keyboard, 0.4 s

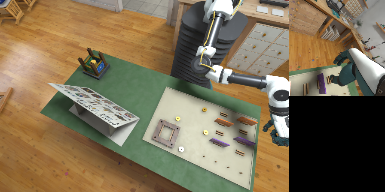R 532 647 139, -3 99 -16, 44 -13 -89, 36, tips 15 19 125, 24 69 126, 6 72 125, -10 40 66, -21 39 59. Base. Camera 823, -3 88 47, 100 4 0

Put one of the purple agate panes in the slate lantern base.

> a9 f7 i2 e12 x19 thumb 0 5 -1 index 0 -4 -1 middle 0 -5 -1
